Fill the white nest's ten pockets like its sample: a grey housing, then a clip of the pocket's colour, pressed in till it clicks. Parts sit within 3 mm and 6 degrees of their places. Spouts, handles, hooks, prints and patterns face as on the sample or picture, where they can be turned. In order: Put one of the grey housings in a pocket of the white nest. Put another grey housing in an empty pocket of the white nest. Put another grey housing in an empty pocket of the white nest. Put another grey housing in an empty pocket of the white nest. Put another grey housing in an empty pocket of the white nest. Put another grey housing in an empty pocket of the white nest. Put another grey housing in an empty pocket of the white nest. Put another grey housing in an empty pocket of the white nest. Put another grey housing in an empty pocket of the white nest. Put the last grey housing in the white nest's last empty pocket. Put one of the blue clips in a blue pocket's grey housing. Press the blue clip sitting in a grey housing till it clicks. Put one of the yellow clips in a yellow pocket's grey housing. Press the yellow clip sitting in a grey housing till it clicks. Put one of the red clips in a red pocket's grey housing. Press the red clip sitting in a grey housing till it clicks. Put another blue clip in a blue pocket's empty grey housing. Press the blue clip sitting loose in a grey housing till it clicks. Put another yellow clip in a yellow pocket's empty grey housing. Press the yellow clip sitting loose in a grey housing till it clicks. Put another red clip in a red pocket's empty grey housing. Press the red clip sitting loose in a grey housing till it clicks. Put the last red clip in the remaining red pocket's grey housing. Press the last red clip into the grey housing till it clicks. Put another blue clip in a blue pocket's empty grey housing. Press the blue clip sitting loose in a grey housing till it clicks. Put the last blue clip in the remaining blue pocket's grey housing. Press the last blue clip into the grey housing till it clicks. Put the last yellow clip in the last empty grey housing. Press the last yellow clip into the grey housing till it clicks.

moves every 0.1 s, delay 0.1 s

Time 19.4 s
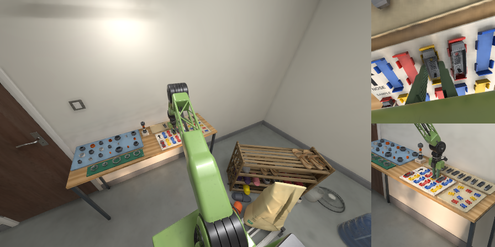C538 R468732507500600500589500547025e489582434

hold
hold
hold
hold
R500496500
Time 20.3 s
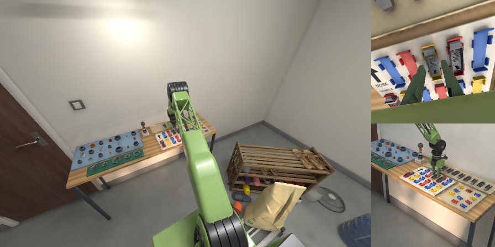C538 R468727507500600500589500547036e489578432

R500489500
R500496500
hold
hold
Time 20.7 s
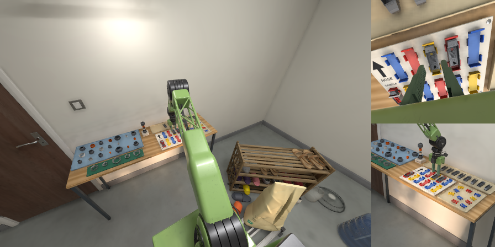C538 R468724507500600500589500547036e490575431

hold
B500498500
B500491500
B500480500
B500469500
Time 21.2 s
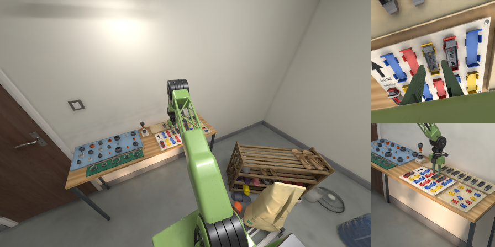C538 R468724507500600500588500547036e490575432

B500460500
B500452500
B500446500
B500440501
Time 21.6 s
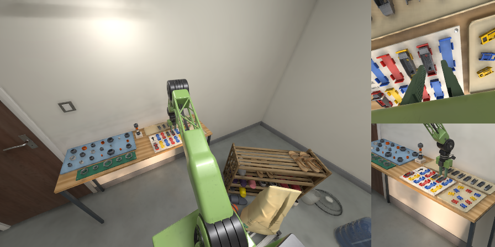C538 R468724507500600500589500547036e490575431

B500437501
B500435500
B500436500
B500438500
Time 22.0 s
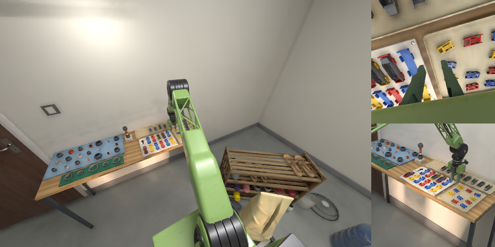C538 R468724507500600500589500547036e489576431

B500441500
B500446500
B500453501
B500462501
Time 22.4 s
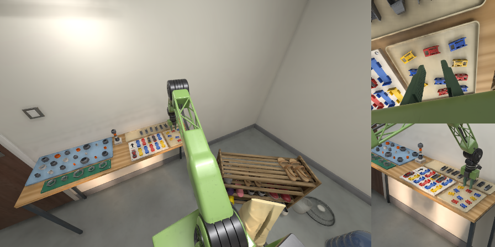C538 R468724507500600499589500546036e489576431

B500471500
B500481499
B500491500
hold
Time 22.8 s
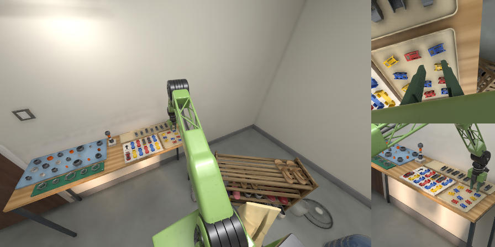C538 R468724507500600499589500546036e489576431

hold
hold
hold
hold
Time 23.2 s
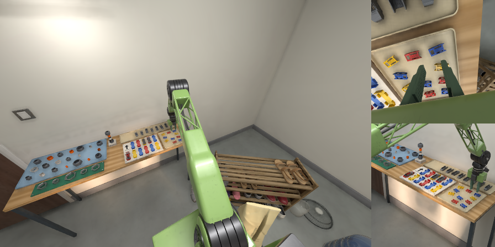C538 R468724507500600500589500547036e490576431

hold
R500500502500496500500
R499500504500491500506
R497500509500478500500
R495500513500466500500
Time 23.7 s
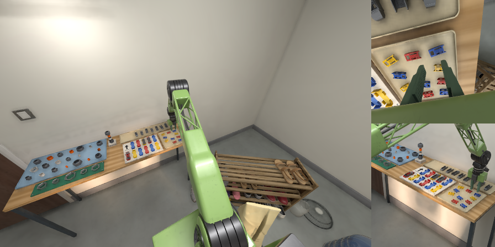C538 R467724508500600500583500555038e489577432

R495500517500460500500
R495501517500458500500
R495501517501458500500
R495500517501458500500
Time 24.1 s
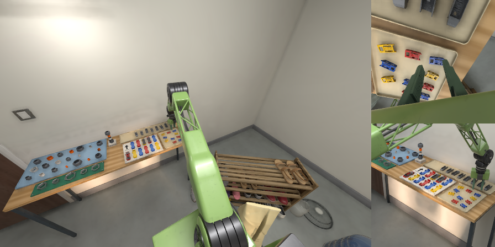C538 R465724515500600499538500592042e489582434

R495499518500458500500
R495501518500457500500
R494501517500457500500
R494499517500458500500
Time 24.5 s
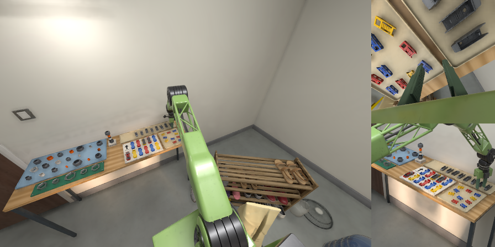C538 R463724521500600500485500599042e488587435

R495500517500458500500
R495502517500458500500
R495500517500458500500
R494500517500457500500
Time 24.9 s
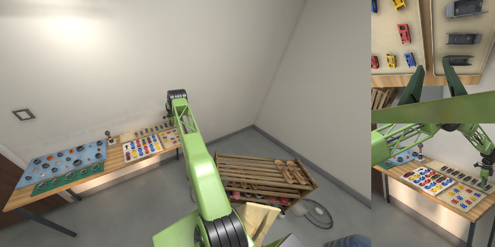C538 R460724530500600500425501566042e487597438

R495501518500457501500
R495500517500458501500
R495502517501459500500
R494504516501459500500
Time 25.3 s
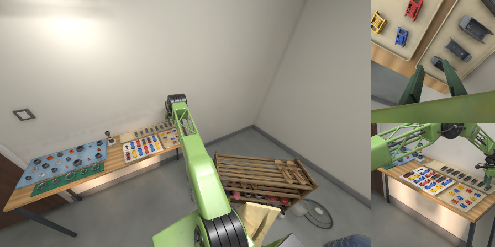C538 R458724536500600499401500517042e487604439

R496508513500467500500
R498510508500481500500
R499509503500492500500
R499505501500497500500
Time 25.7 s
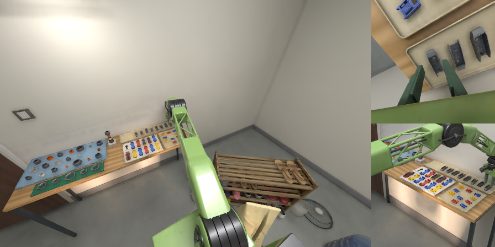C538 R457727541500600500405500470042e486615441

hold
hold
hold
R500501501501499500500
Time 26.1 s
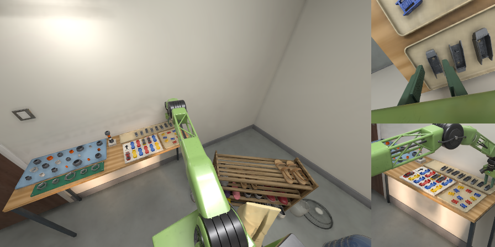C538 R456728542500600500405500468042e486616441

R499501502501496500500
R497502503500493500500
R495505504500491500500
R496512504500493500500
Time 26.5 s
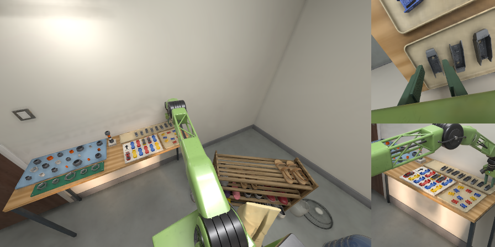C538 R456728543500600500407500463042e486617442

R498514503
R500513501500499500500
R500508500500499500479
R499503500
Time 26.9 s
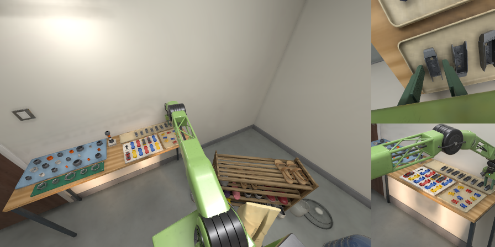C538 R455734543500600500410500457042e485624442

R499501501
hold
hold
hold
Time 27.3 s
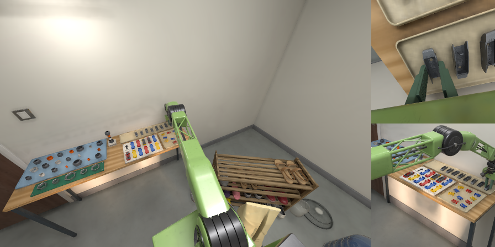C538 R455734544500600500410500457025e485625442

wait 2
R500496500
R500490500
R499479497500498500500
R496472492500493500500
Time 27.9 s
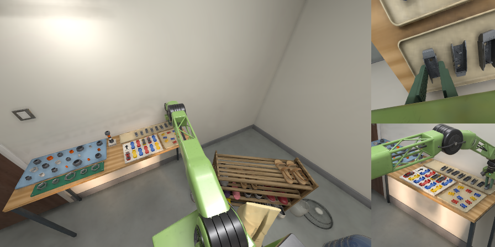C538 R455730543500600500410500456025e485620441

R490473479500481500500
R483482466500469500500
R478491456500461499500
R477497451500456499500
